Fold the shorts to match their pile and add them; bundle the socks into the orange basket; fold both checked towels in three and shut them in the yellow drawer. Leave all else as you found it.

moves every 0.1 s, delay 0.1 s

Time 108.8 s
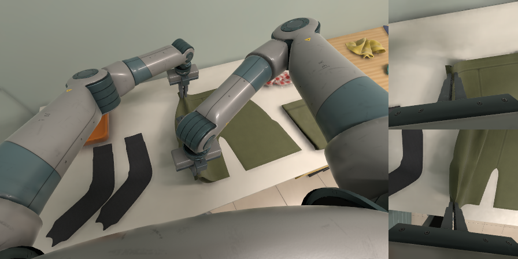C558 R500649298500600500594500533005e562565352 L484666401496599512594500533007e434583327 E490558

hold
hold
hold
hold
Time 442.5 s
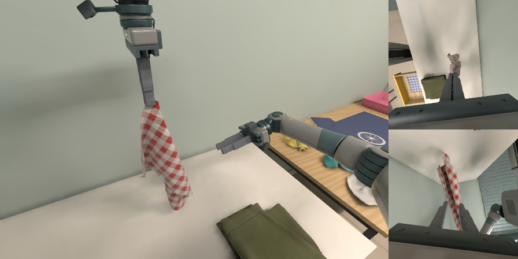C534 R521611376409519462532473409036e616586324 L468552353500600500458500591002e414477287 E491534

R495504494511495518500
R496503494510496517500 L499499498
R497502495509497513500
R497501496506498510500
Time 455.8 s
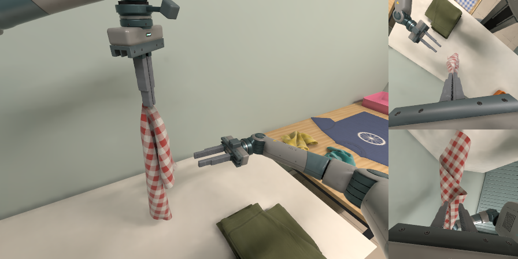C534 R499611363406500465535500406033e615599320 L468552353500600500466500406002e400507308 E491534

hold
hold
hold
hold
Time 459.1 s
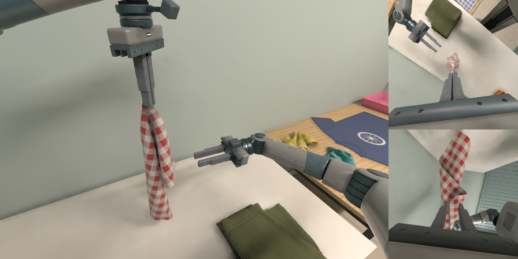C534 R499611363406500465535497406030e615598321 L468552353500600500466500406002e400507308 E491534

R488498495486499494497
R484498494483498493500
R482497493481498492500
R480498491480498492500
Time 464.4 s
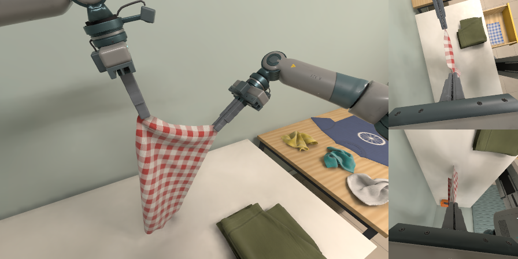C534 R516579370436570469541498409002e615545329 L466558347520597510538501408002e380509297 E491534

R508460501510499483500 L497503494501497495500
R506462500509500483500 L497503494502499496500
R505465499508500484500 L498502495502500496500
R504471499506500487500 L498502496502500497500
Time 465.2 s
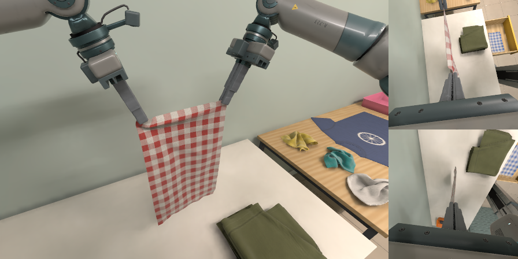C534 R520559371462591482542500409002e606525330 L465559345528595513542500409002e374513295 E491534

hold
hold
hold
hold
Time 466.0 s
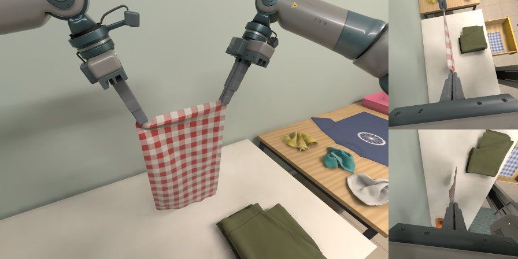C534 R520559371462591482542500409002e606525329 L465559345528595513542500409002e374513294 E491534

hold
hold
hold
hold
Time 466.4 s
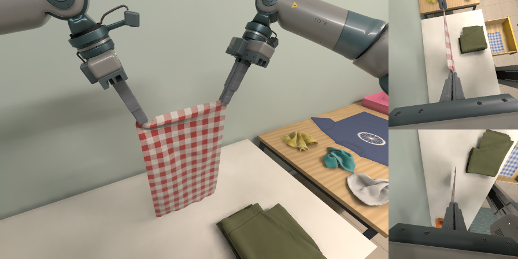C534 R520559371462591482542500409002e606525329 L465559345528595513542500409002e374513294 E491534

hold
hold
hold
hold
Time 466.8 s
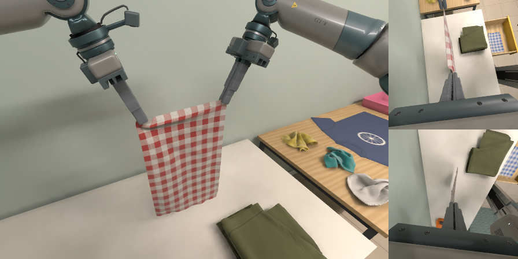C534 R520559371462591482542500409002e606525329 L465559345528595513542500409002e374513294 E491534

hold
hold
hold
hold
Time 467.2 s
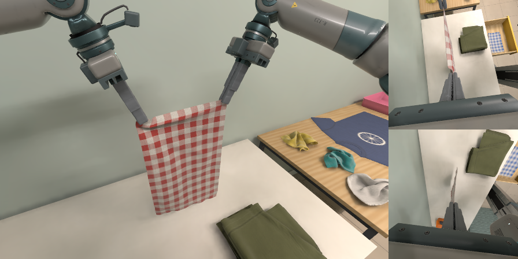C534 R520559371462591482542500409002e606525329 L465559345528595513542500409002e374513294 E491534

hold
hold
hold
R500497499 L499498498501500498500
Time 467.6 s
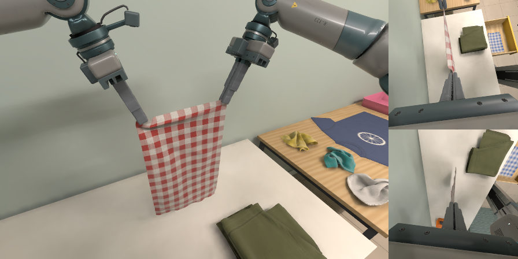C534 R520559371462591482542500409002e606525329 L465559345528595513542500409002e374513294 E491534

R501496499500500501500e498497500 L499496498502500496500
R501494499 L498494498503500494500
R501492499500500502500 L498492497504500492500
R502491499499500502500 L498492497505500490500
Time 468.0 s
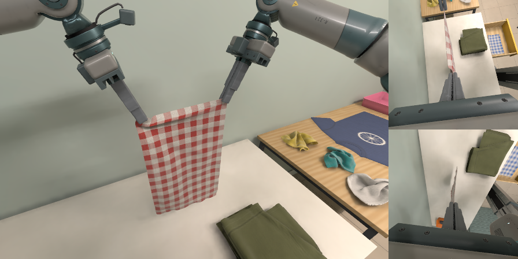C534 R520557371461590481542500409002e606524329 L465558345533593516542500409002e370515292 E491534

R502492499499500502500 L498492498505499490500
R502493499499500502500 L498493498504499491500
R501495499 L498494498503500494500
R501496499 L498496498501500496500
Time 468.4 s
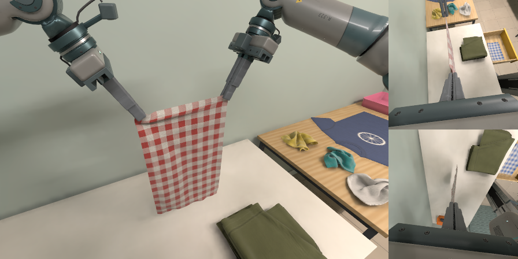C534 R520555371458589480542500409002e607524329 L465556345543588521543500410002e364519289 E491534

hold
R501498499
hold
L500499498500500501500
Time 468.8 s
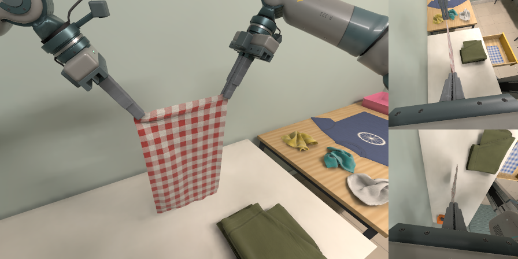C534 R520554371458588480542500409002e607524329 L464555345546586521543500410002e363520288 E491534

hold
hold
hold
B498499500
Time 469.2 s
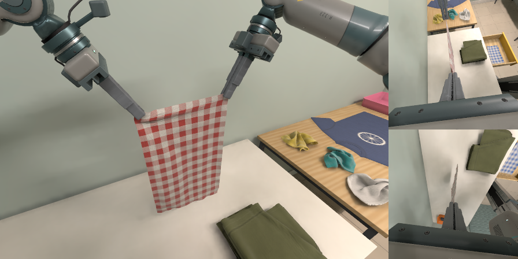C534 R520554371458588480542500409002e607524329 L464555345546586522543500410002e363520288 E491534

B494495500
R501499498 B487489500
B480483500
B473478500
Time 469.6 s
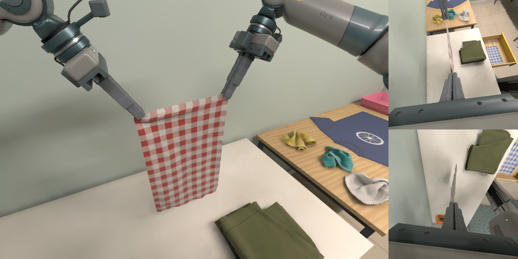C535 R521555371458589480542499409002e607524328 L465556344546586521543500409002e364520288 E491534

B468473500
B462469500
B458466500
B454462500
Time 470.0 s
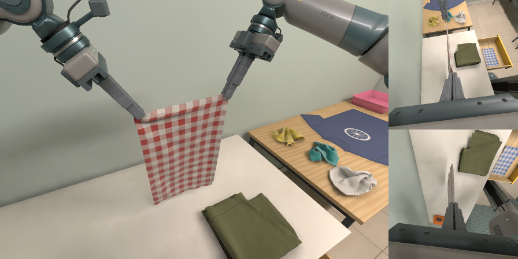C534 R521554371458588480542500409002e605524330 L465555344546586521543500409002e361519290 E491534

B451459499
B447457499
L501499498 B445455500
B444454500
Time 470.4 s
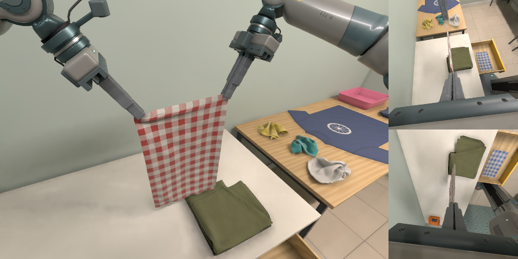C534 R521554371458588480542500409002e607524328 L465555344546586521543500409002e363520288 E491534

B444454500
B444455500
B446455500
B448457499
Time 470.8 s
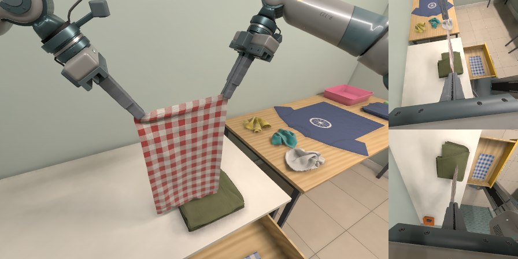C534 R520554371458588480542500409002e604524331 L464555345546586522543500410002e360520291 E491534

B451459499
B454462500
B459466500
B463470500
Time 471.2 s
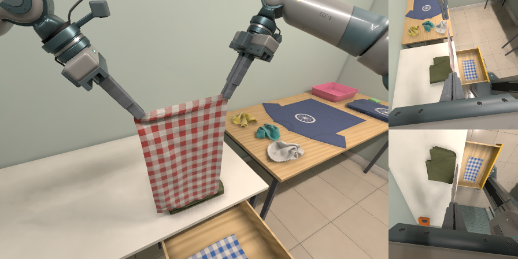C534 R520554371457588480542500409002e606524329 L464555345545586522543500410002e362520289 E491534

B469475500
B475479500
B481485500
B487490500
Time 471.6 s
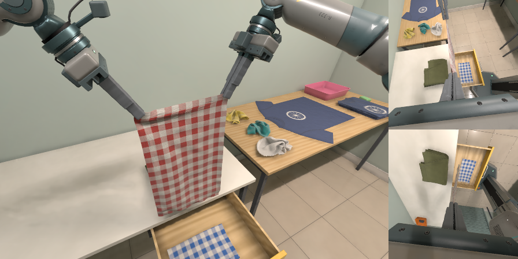C534 R520554372458588480542500409002e606524330 L464555345545586522543500410002e362520289 E491534

hold
hold
hold
hold
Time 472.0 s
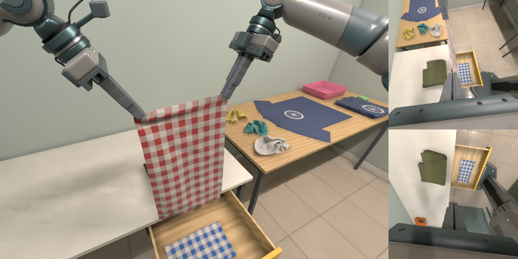C534 R520555371458588480542500409002e606524329 L464555345546586521543500410002e363520288 E491534

hold
hold
hold
hold
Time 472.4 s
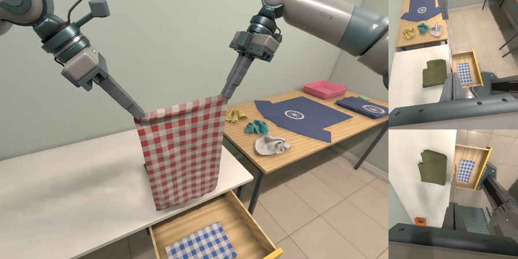C534 R520554371458588480542500409002e607524329 L464555344546586522543500410002e363520288 E491534

hold
hold
hold
hold
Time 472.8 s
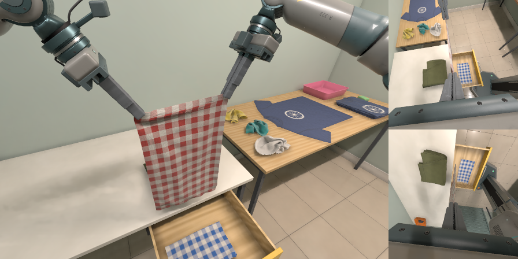C534 R520554371458588480542500409002e607524329 L464555345546586521543500410002e363520288 E491534

hold
R500499498 L500499498500500500500
hold
hold
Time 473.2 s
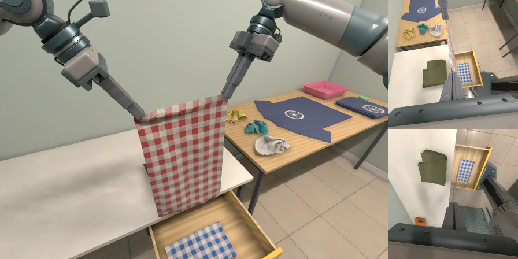C534 R520554371458588480542500409002e607524329 L464555345546586522543500409002e363520288 E491534

E501512
E504537
E506565
E508580
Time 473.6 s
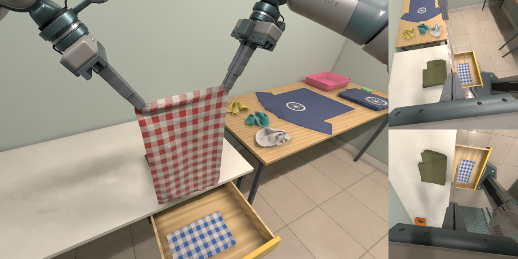C541 R522552372458588481541500409002e608521328 L466553346546586521541500409002e364517290 E492541

E507571
hold
hold
hold
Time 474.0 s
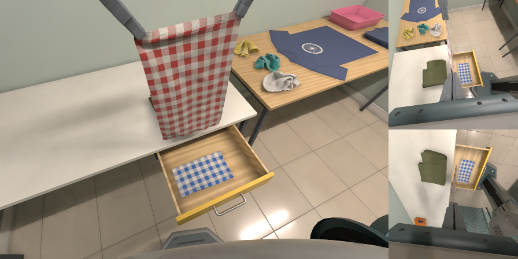C555 R525547374457588482539500408002e610517329 L468548349547586520539500408002e365513296 E493554

hold
hold
hold
hold
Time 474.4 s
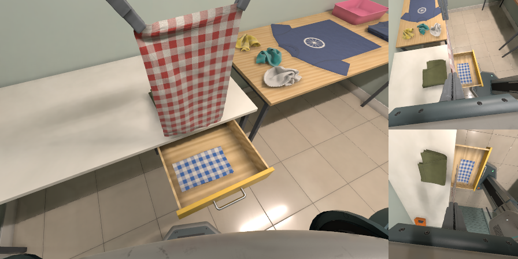C555 R525547374457588482539500408002e610516329 L469548349547586520539500408002e365512297 E493555

hold
hold
hold
hold
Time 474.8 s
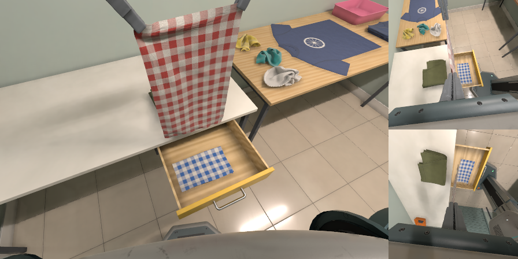C555 R525547374457588482539500408002e610516329 L469548349547586520539500408002e365512297 E493555

hold
hold
hold
hold
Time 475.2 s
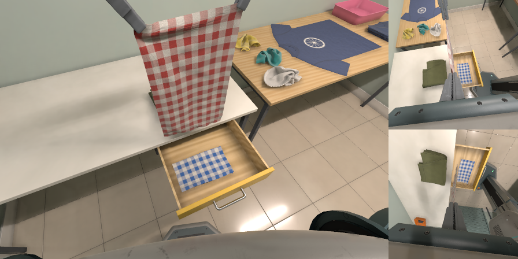C555 R525547374457588482539500408002e610516329 L469548349547586520539500408002e365512297 E493555

hold
hold
hold
hold
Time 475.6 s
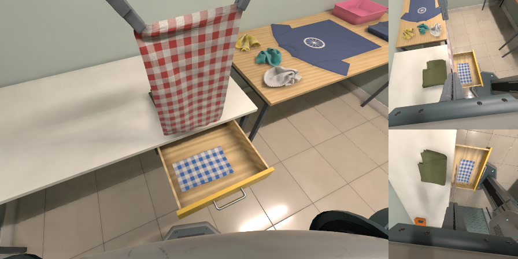C555 R525547374457588482539500408002e610516329 L469548349547586520539500408002e365512297 E493555

hold
hold
hold
hold
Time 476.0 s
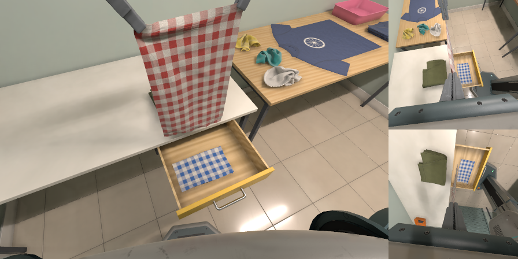C555 R525547374457588482539500408002e610516329 L469548349547586520539500408002e365512297 E493555

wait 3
R501501499 L500501499
R501506499e498509502 L500507499e501508502
R500514499e497516502 L499514498e501516502
R500521499e497523502 L499521498e501523501
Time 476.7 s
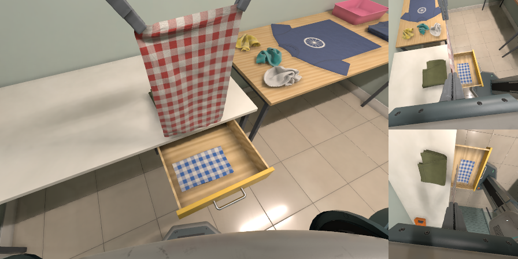C555 R525547374457589482539500408002e610517329 L469548350547586520539500408002e365513297 E493555

R500527499e498527502 L499527499e500528502
R500529499e499528502 L499529499e500529502
R500528498e499528502 L499528498e500528502
R500524499e498526502 L500524498e501525501
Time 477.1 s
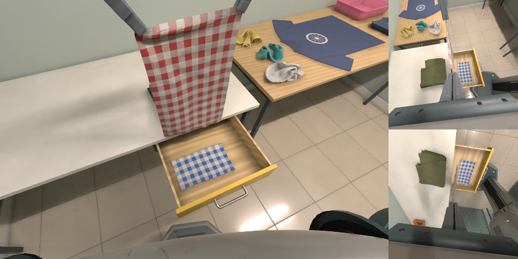C555 R525549374457589482539500408002e610516329 L469549350547586520539500408002e365512297 E493555

R501522499e497525502 L500523498e501525501
R501523499e497525502 L500523498e502526502
R500524499e498526501 L499525499e501527502
R500523499e498525502 L499524499e501526502
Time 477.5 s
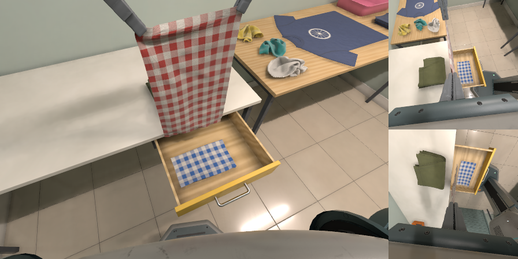C555 R525549374457588482539500408002e611516329 L469549349547586520539500408002e365512297 E493555

R500522499e498524502 L499522499e501524501
R500522498e498524501 L499521498e501524501
R500524498e498525501 L500523498e501525501
R501524499e498526501 L500525498e501526502
